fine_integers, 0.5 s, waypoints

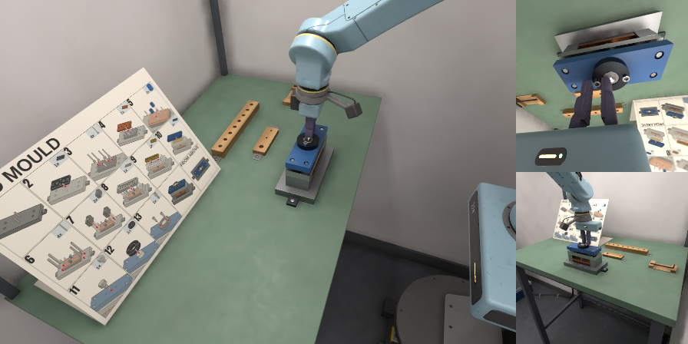R 587 26 124, 0 0 -100, -5 100 0, 14. Camera 440 576 570, 33 -62 -71, -91 -41 -6
58671,2566,12387,-731,31376,44,1390

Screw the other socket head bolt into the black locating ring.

58152,2218,12369,-17148,26297,-38,1390
